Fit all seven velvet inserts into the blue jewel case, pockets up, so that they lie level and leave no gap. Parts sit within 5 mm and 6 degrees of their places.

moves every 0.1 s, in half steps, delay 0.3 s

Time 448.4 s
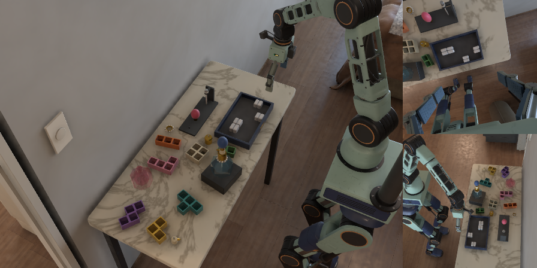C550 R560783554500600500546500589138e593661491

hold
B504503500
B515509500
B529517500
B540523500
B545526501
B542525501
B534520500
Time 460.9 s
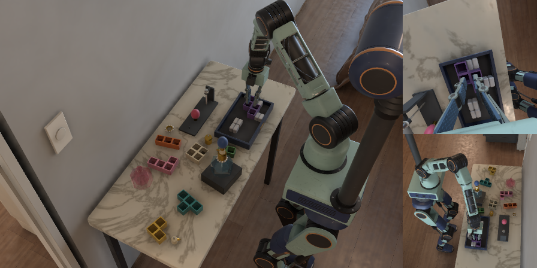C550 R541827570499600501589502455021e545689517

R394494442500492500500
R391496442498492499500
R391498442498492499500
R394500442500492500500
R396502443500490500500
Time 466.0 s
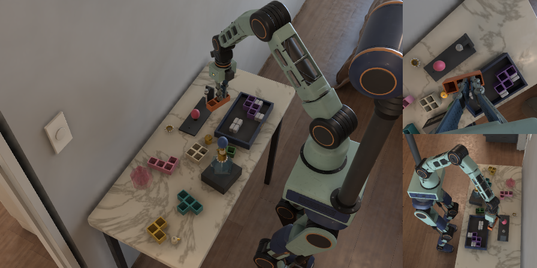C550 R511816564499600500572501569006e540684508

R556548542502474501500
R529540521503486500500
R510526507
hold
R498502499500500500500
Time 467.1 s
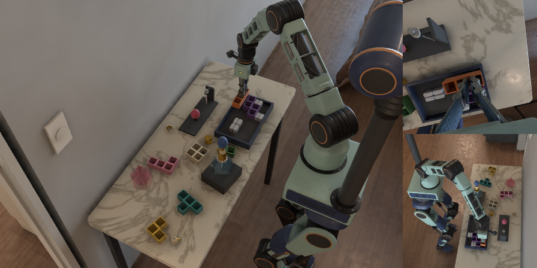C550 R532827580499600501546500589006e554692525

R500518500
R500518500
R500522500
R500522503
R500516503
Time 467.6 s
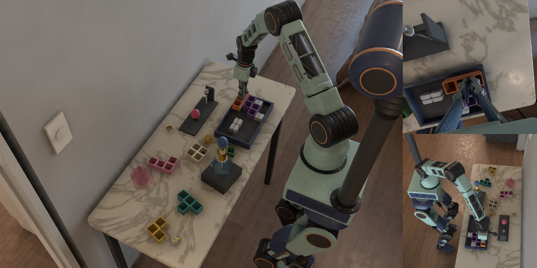C550 R532831580500600500546500589006e553695527

R499512502
hold
hold
R500500500500500500515
hold
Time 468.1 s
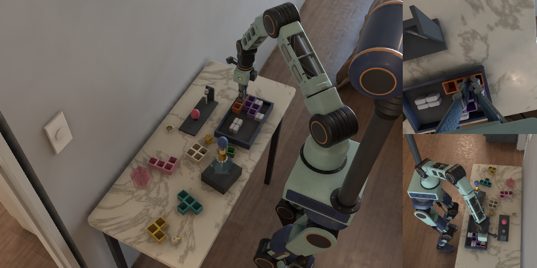C550 R532836581500600500546500589006e552698529

hold
hold
hold
hold
R500468500
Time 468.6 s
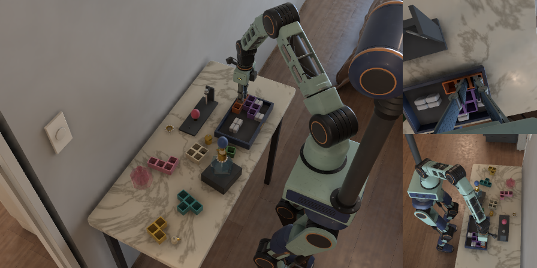C550 R532836581500600500546500589021e552698529

R495438494500498500500
R471436469500486500500
R444452438498474499500
R424470421498464499500
R420484416500460500500
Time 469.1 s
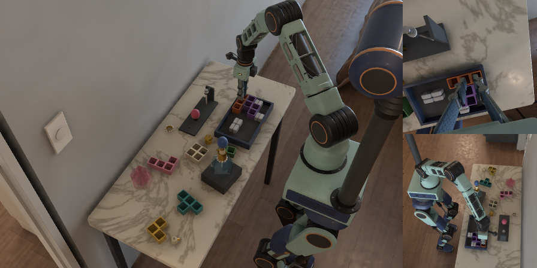C550 R531828580500600500544500590021e553694526

R421492415500456500500
R418494412498454499500
R422496417500452500500
R421498415499450502500
R420500416499448502500
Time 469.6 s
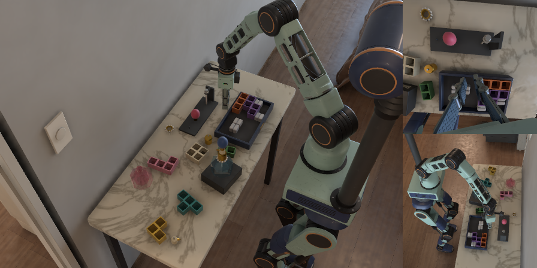C550 R511821557500600500509500600021e547684514

R422500417498450499500
R420502416498450499500
R419502415499448502500
R422504417499450502500
R423504416500450500500
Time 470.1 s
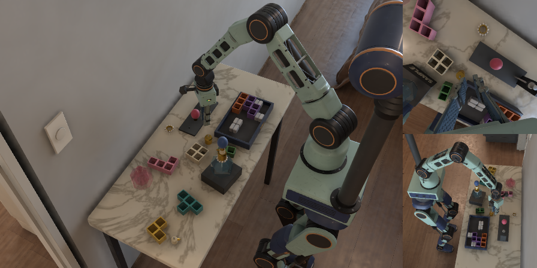C550 R490821534501600499462501593021e538683505

R421506415500452500500
R419510415499454502500
R420516416499458502500e455532464
R423522419500462503500
R439532435502470501500
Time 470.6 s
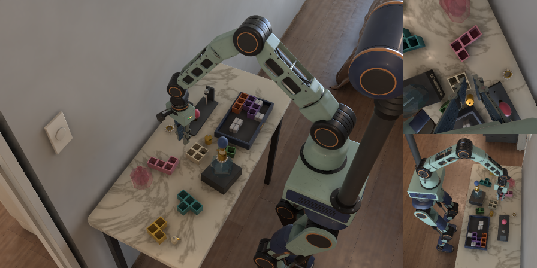C550 R468822511501600500424501565021e528688496

R456540452499478502500
R478536476499488502500
R495520494
R502508501
hold
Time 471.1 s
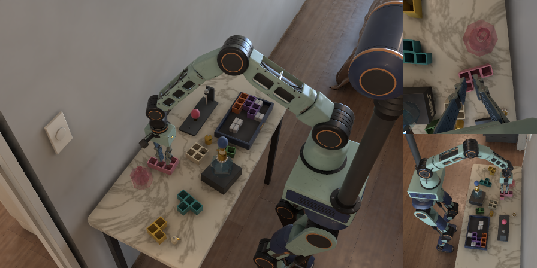C550 R452831493501600499409501541021e516699489

hold
hold
R500506500
R499516502500502500500
R499532502
R498540499
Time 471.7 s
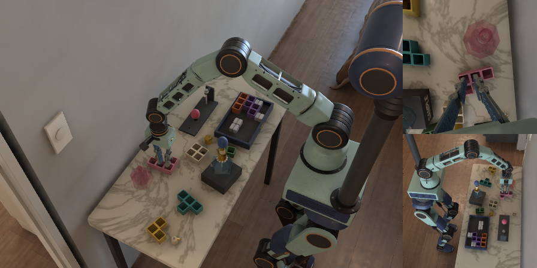C550 R452832493500600499408500540021e515700489

R500528500
R500508500502500501500
hold
R500500500500500500479
hold
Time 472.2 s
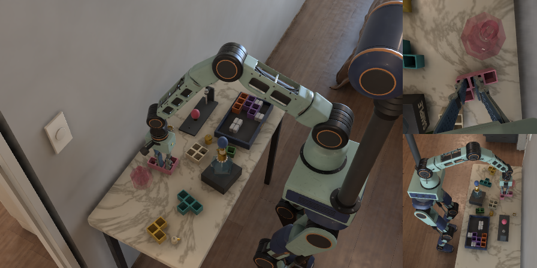C550 R452839493500600499409501541021e512705489

hold
hold
hold
hold
hold
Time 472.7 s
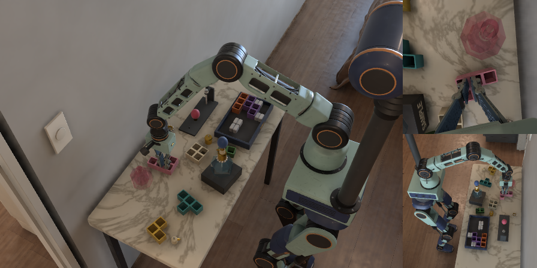C550 R452839493500600500409500541007e512705489

hold
R500474500
R503448502500502500500
R516424512500518500500
R534414525500536500500
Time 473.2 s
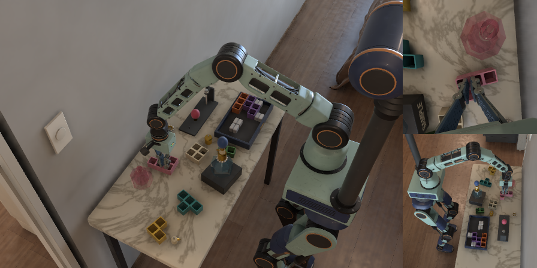C550 R452839493500600500409500541006e512705489

R553424542500548500500
R570448557500554497500
R578468563500558497500
R581480562498560499500
R578488563500562500500
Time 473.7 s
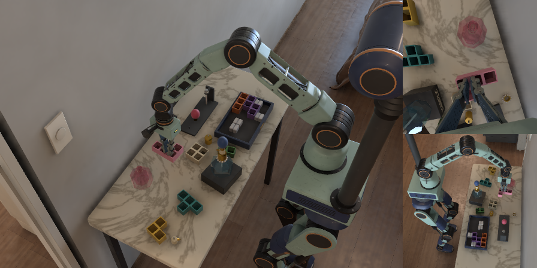C550 R459821498499600500421499561006e522690488

R576494561500560497500
R576498561500560497500
R578500560501560498500
R581502562501560498500
R582506563500558500500
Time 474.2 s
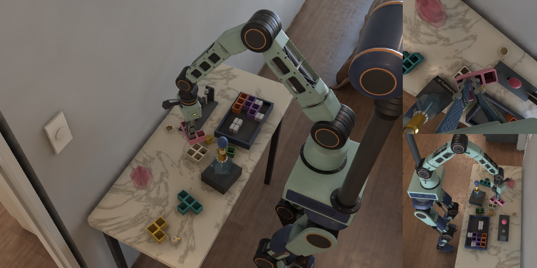C550 R480815515499600500466500594006e533679492

R581514565500556500500
R580522564500552497500
R565536553501544498500
R549548538501534498500
R524540518501518498500
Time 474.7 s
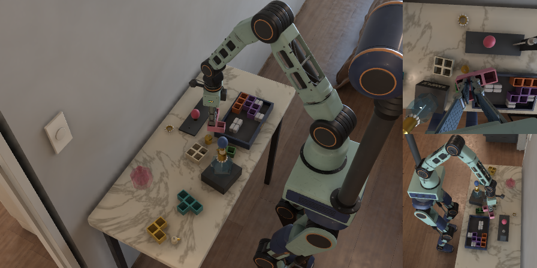C550 R501817533499600500521500598006e541677497

R506526505
R500510500
hold
hold
R500498500499500502500
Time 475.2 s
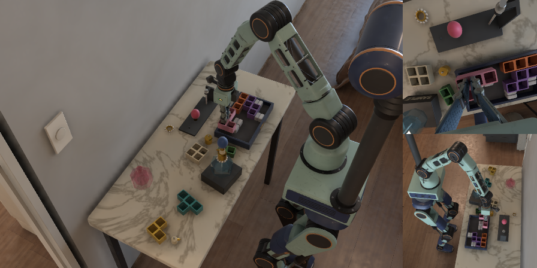C550 R512827542501600500546500589006e540682505

hold
hold
R500506500
R500512500502500501500
R500516500
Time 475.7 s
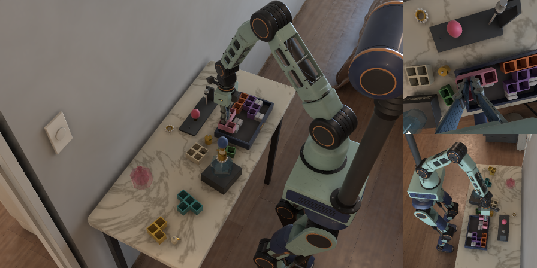C550 R512827542500600500545500589006e541682505

R500516500
R500518500
R500520500
R500522500
R500520500
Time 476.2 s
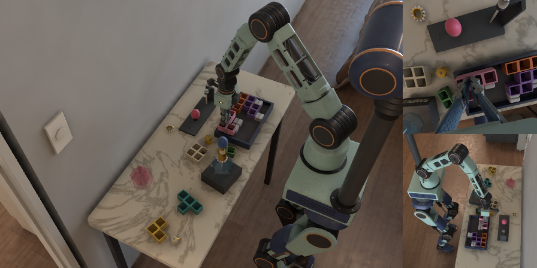C550 R512830542499600500545500589006e540684507

R500516500
R500510500
R500506500
hold
hold
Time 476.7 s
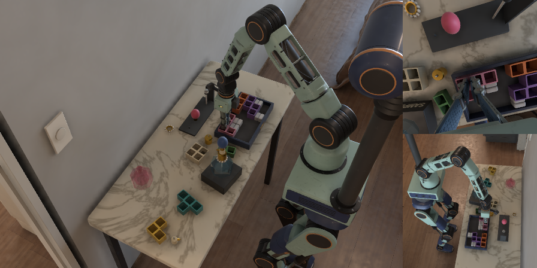C550 R512836542499600500545500589006e538688509

R500502500500500500515
hold
hold
hold
hold
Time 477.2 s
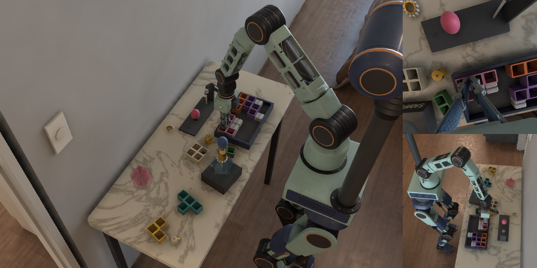C550 R512836542500600500545500589008e538688510

hold
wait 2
R500468500
R494436498
R466420482500488500500
R435428460500476500500
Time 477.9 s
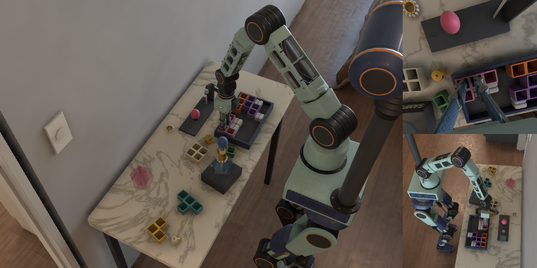C550 R512836542500600500545500589021e538688510

R419446435500468500500
R416460415500464500500
R423470403500460500500
R431476394500458500500
R442482390500456500500
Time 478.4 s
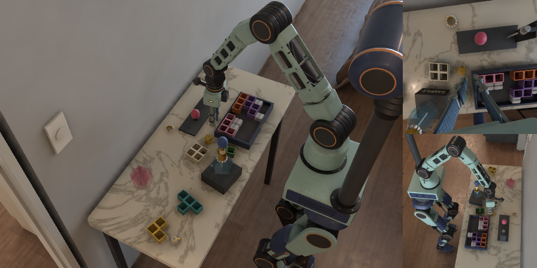C550 R498818531499600500528500596021e539678498

R450486389500456500500
R454488384500454500500e485492447
R462492380498454499500e485494447
R470498379498454499500
R480502379500456500500
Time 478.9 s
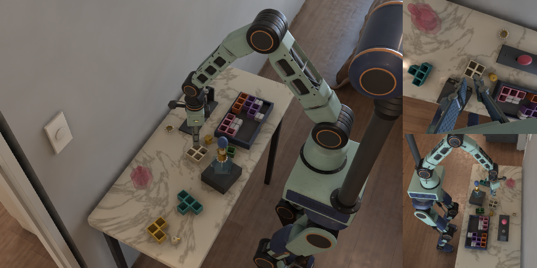C550 R482812501499600501488499599021e535674483

R490510376500458500500
R499520380500460500500
R511544391500462500500
R522566407497466500500
R521576438497472500500
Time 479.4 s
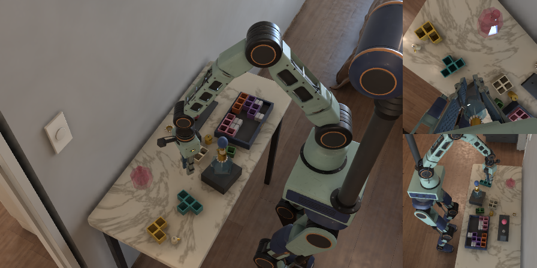C550 R477813467500600501448499585021e531673468

R512570474500482500500
R508550493500490500500
R501524498
R500508500
hold
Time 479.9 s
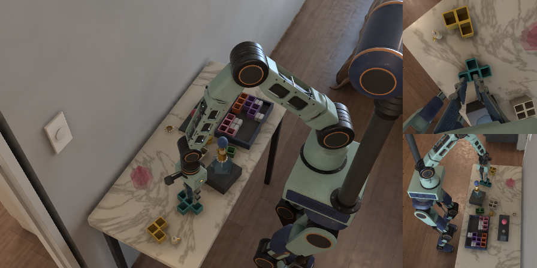C550 R481830450500600501428499569021e522682459

hold
hold
hold
R500508500498500499500
R502518501
R502532501
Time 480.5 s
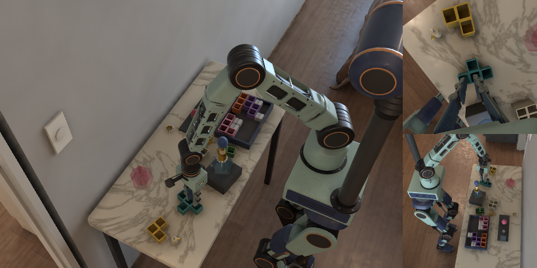C550 R481832450499600501427499569021e520684459

R500538500
R500528500
hold
hold
R500498500500500500479
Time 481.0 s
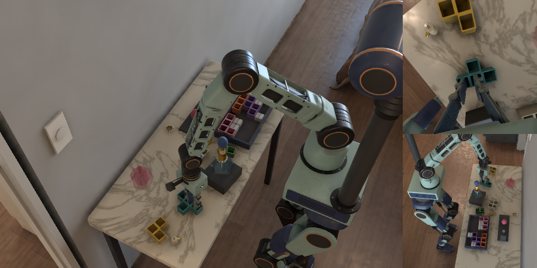C550 R481839450500600500428500569021e516688459

hold
hold
hold
hold
hold
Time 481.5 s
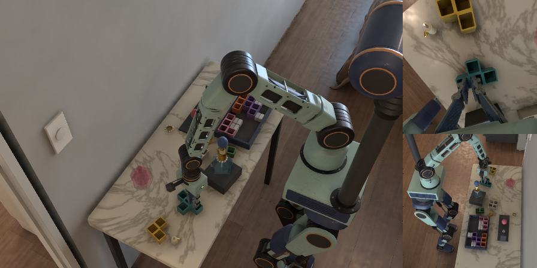C550 R481839450500600500428500569007e516689459

hold
hold
R500476500
R499448502500504500500
R498420513500520500500
R495406531500538500500
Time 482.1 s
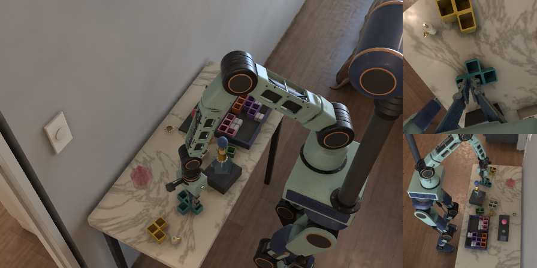C550 R481839450500600500428500569006e516689459

R496412556500550500500
R496428576498556499500
R499448589498560499500
R503464597501560498500
R507476595501560498500
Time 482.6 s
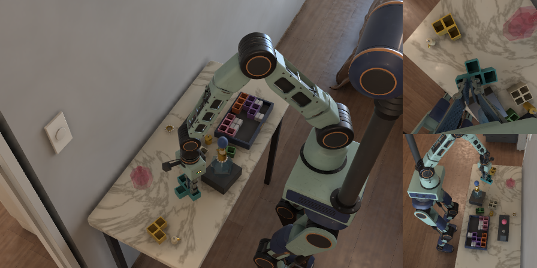C550 R480819457499600500446499584006e528675462

R510484594500562500500
R515490593502562501500
R519494591502562501500
R523498587500562500500
R524502585501562498500
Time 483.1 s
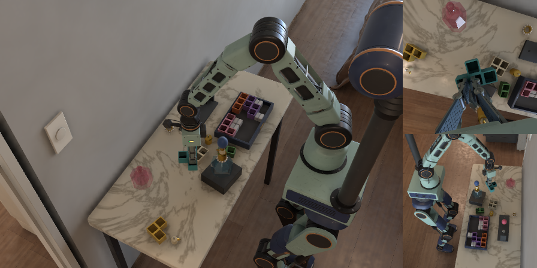C550 R481810482500600499501501600006e535671470

R528504583503562500500
R534506582502562501500
R538508583500564500500
R539510581500564500500
R542510578500562500500
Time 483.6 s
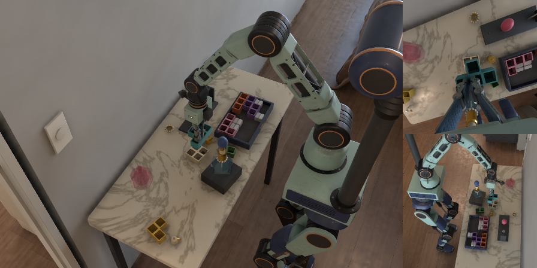C550 R487809506500600500557500582006e536672477

R546512579502562501500
R552514578502562501500
R555516578501562498500
R560518577501560498500
R561520575500558500500
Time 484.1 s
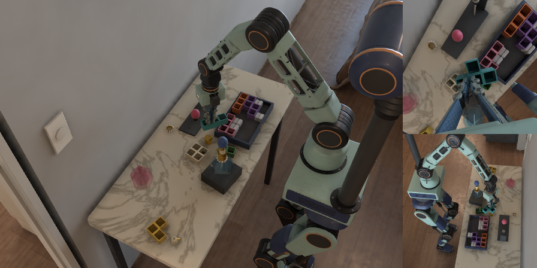C550 R498812528499600500593501536006e535675486

R570526574500556500500e499526544
R574530572502554501500e502528548
R567536557502546501500e504528548
R555540540500534500500
R531534523501520498500
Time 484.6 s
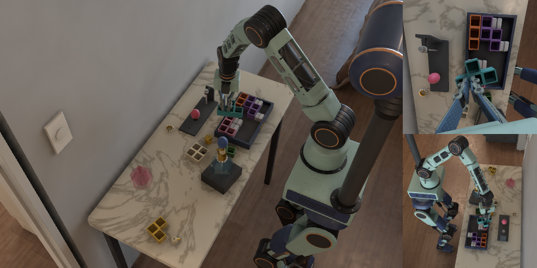C550 R515818550500600500598500480006e535681497

R508522506
hold
R498502499
hold
hold
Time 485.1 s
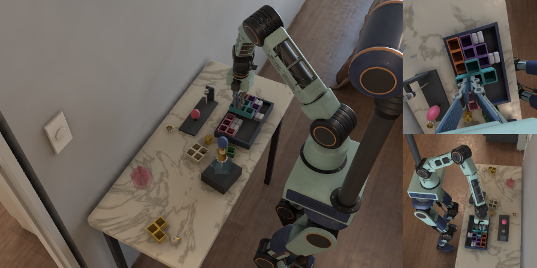C550 R526826559499600500589501454006e535687506

R501504498
R501508498
R501508498
R500506500
R500510500
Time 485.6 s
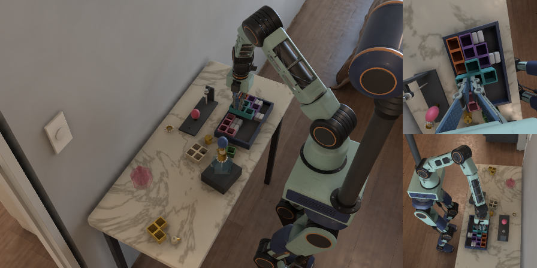C550 R526827559500600501589501454006e535687506

R500514500
R500518500
R500518500
R500520500
R499520502
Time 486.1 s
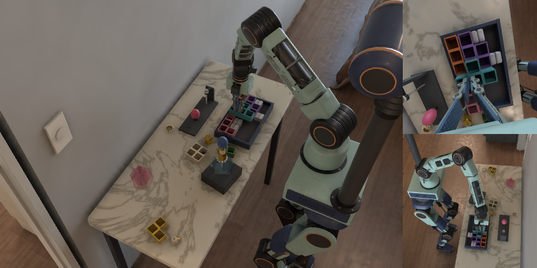C550 R526830559500600500589501455006e535689508

R499518502
R500512500
hold
R500500500
hold
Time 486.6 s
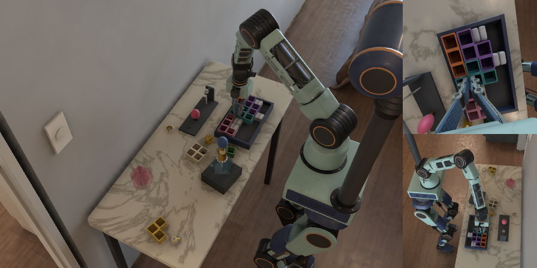C550 R526836559500600500589500454006e534693510

hold
R500500500499500502515
hold
R500500500500500500500
hold
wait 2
